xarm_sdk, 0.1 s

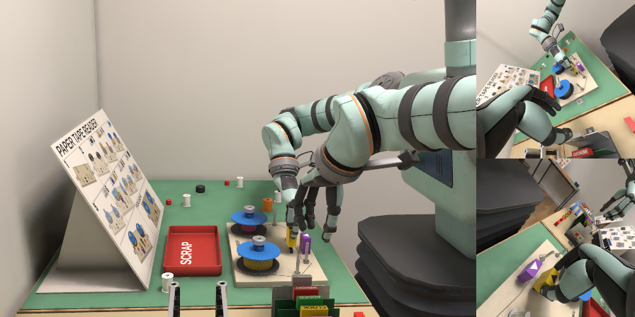R 333 -82 62, 0 0 -100, -1 100 0, 16, tips 12 20 104, 12 57 105, 6 38 52. L 352 171 172, 0 0 -100, -35 94 0, 33, tips 13 -17 104, 18 -62 105, 3 -62 105. Base. Camera 530 802 438, -9 -97 -25, -100 8 3
right.set_servo_cartesian([333.0, -81.6, 61.7, 180.0, -0.2, -179.4])
right.set_gripper_position(164)
right.move_thumb(12.4, 19.5, 104.3)
right.move_index(12.4, 57.4, 105.1)
right.move_middle(5.5, 38.0, 52.4)
left.set_servo_cartesian([352.3, 171.2, 172.3, -179.9, 0.2, -159.7])
left.set_gripper_position(349)
left.move_thumb(13.1, -16.7, 104.3)
left.move_index(18.0, -62.3, 105.3)
left.move_middle(3.2, -62.5, 105.3)
base.move(0.0, 0.0, 0.0)

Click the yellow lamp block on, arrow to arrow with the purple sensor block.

right.set_servo_cartesian([333.5, -81.0, 60.1, 180.0, -0.2, -179.4])
right.set_gripper_position(0)
right.move_thumb(13.7, 29.4, 102.4)
right.move_index(13.9, 48.1, 102.5)
right.move_middle(5.5, 38.1, 52.3)
left.set_servo_cartesian([352.1, 171.1, 172.3, -179.9, 0.2, -159.7])
left.set_gripper_position(348)
left.move_thumb(13.2, -16.6, 104.3)
left.move_index(18.0, -62.4, 105.2)
left.move_middle(3.3, -62.6, 105.3)
base.move(0.0, -0.2, 0.0)
